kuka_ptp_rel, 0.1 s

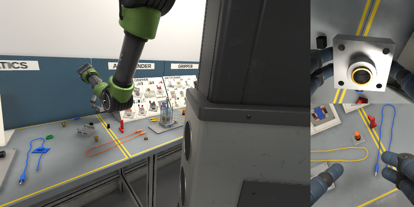R joints -9 8 127 47 -99 88, 547 -50 241, 60 21 -78, 33 -94 0, 48, tips 0 -33 146, 12 32 146, -12 32 147. L joints 48 24 88 41 -102 108, 488 563 103, 1 0 -100, 80 -59 0, 61, tips 0 39 145, 12 -39 147, -12 -39 147. Torso joints 645. Base. Camera -321 164 388, 95 7 -29, 8 -100 3

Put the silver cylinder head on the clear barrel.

R: GRIP(47.8)
L: PTP_REL {A1 -0.05, A2 0.49, A3 3.42, A4 0.22, A5 -1.86, A6 3.87}
L: GRIP(45.2)
